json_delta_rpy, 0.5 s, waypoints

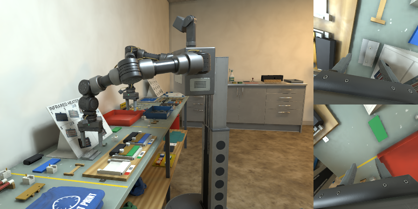R 442 -157 146, 0 0 -100, 77 -64 0, 55. L 642 293 68, -1 0 -100, 96 -29 -1, 80. Base. Camera 420 1377 461, -10 -98 -18, -99 11 -2

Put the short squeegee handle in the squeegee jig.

{"right": {"position": {"x": -0.5, "y": 0.3, "z": 0.3}}, "left": {"position": {"x": 0.3, "y": -0.1, "z": -35.9}, "rotation": {"roll": 0.1, "pitch": -0.4, "yaw": 0.1}}}
